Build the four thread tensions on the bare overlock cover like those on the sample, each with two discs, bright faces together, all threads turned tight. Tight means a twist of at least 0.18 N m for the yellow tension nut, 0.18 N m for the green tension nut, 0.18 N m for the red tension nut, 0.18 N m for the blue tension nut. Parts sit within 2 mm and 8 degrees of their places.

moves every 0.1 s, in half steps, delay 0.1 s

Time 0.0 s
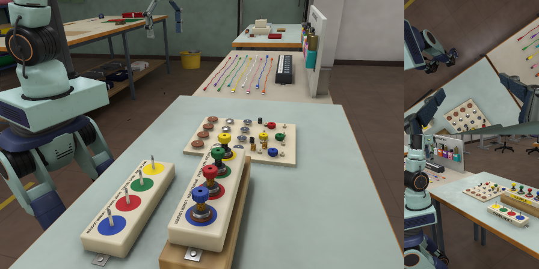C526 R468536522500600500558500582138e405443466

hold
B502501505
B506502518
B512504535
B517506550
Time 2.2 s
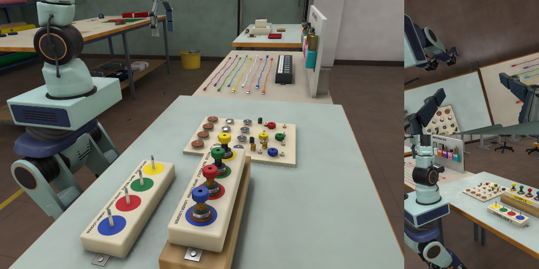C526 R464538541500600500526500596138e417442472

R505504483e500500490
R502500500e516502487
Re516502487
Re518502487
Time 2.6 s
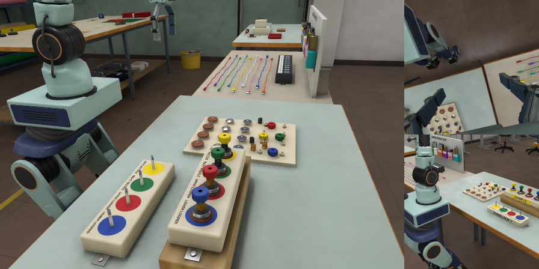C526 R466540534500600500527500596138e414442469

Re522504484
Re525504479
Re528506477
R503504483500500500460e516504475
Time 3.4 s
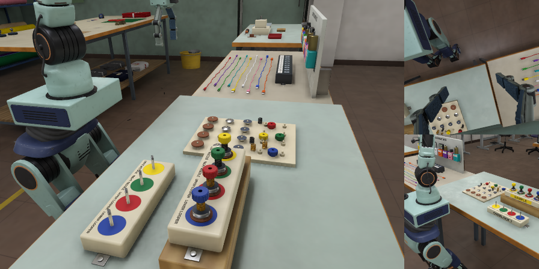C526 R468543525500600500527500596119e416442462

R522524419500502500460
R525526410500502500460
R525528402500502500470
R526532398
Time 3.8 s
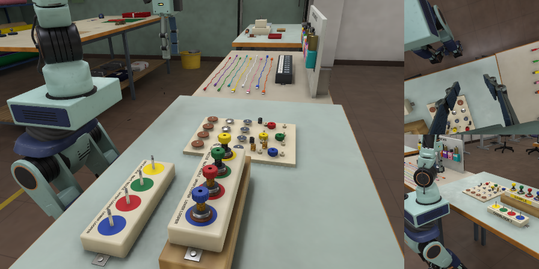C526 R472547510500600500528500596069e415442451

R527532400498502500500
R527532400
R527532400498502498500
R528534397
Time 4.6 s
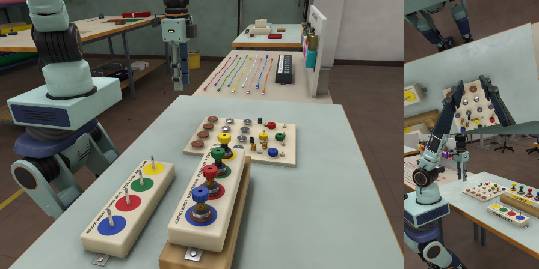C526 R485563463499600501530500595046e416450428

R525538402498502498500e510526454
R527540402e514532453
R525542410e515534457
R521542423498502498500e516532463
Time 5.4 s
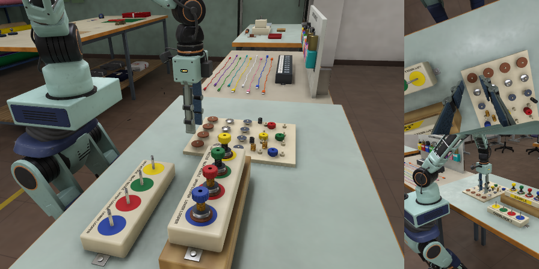C526 R494579429500600501531499595046e422463409

R500502500
hold
hold
R504502501
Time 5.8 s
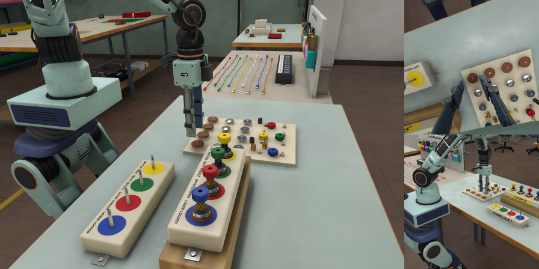C526 R494581428500600500531500595046e423463409

R506508501
R506514501
R506520501
R504526501
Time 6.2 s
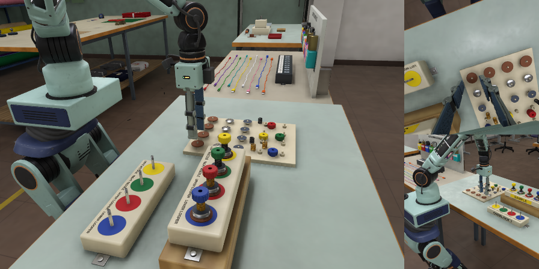C526 R495584428500600500531500595046e424464409

R500530500
R500528500
R498524500
R500518502e508512490
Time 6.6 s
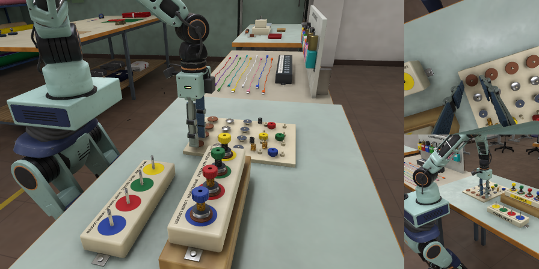C526 R496590428500600500531500595046e428467407

R500512500
hold
hold
R500500500500500500484
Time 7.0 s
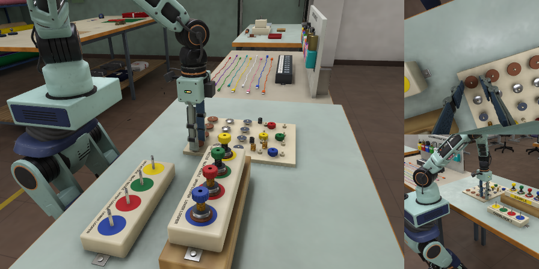C526 R495592428500600500531500595046e429468406

hold
hold
hold
hold
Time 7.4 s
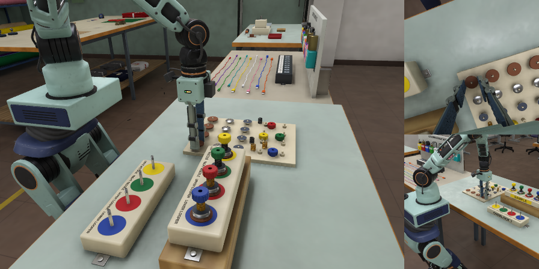C526 R495592428500600500531500595035e429468406

R500498500500500500495
hold
hold
hold
R500486500
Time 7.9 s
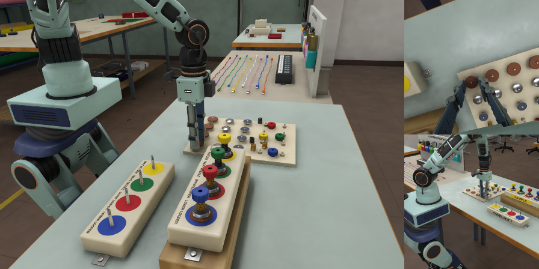C526 R495592428500600500531500595035e429468406

R499470496
R491458481
R481452463
R471452438e438486493
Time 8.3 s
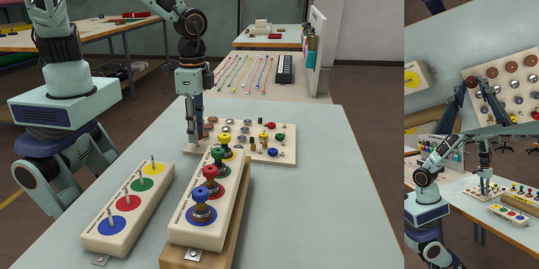C526 R494585425500600500531500595035e425465407

R462460422500498502500
R458468412
R458472412
R456474410500498500500e443504488
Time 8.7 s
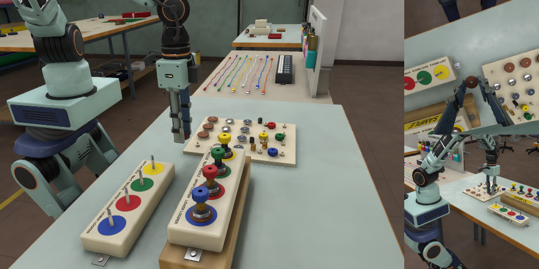C526 R486576408500600500530500595035e411463406

R456478410e445508485
R455482408e453510486
R456486410e459512487
R455488408498498500500e463514486
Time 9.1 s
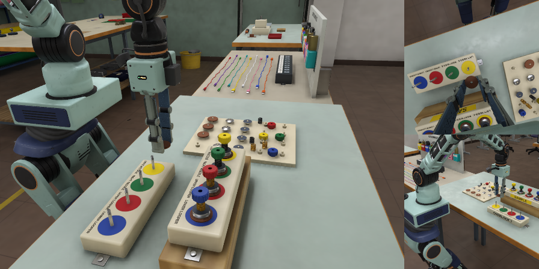C526 R476571388501600501529499596035e399464403

R455488406e467516486
R456492410e471520483
R456496410498498502500e474524482
R456502410e480526479
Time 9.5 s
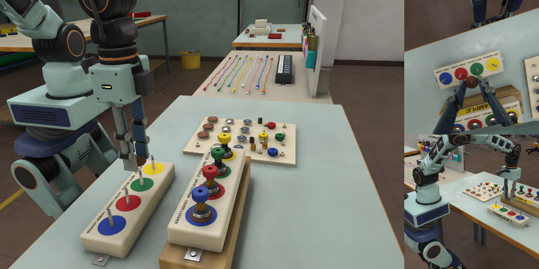C526 R467569368500600501528499596035e390468399

R458506412e482528479
R465516429
R472524446498498500500
R486526468
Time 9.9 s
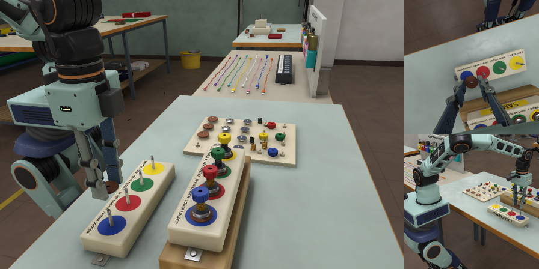C526 R458572350500600501527499596035e387474394

R496522489
R500514500
hold
hold
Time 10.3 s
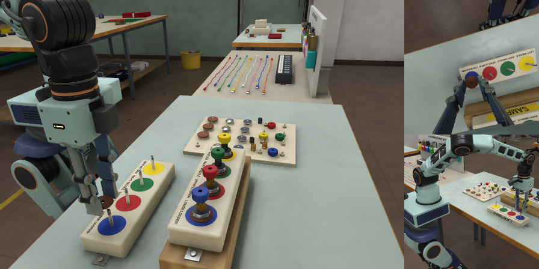C526 R457576348500600500527500596035e386477392

hold
R504502499
R506504497
R508506497
R506506499
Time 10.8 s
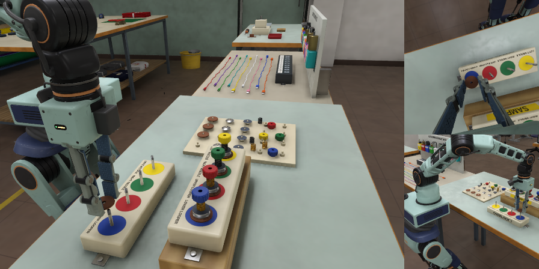C526 R458576348500600500527500596035e387477392

R504504499
R504504499
R502502500
hold
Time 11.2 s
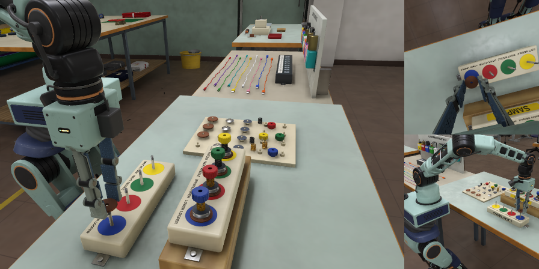C526 R459577347500600500527500596035e388478391

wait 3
R500502500
R500506500
R500508500
R500506500
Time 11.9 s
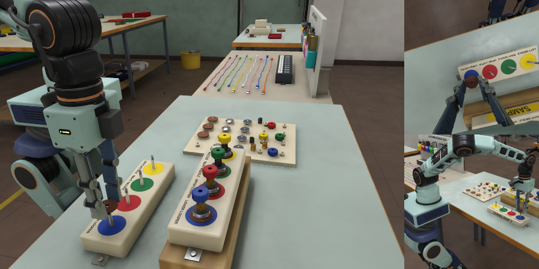C526 R459578347500600500527500596035e388478391

R500506500
R500508500
R500508500
R500506502
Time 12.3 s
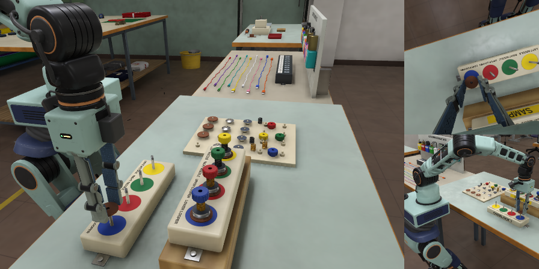C526 R459579347500600500527500596035e388479391

R500506502
R500506500
R500508498
R500508498
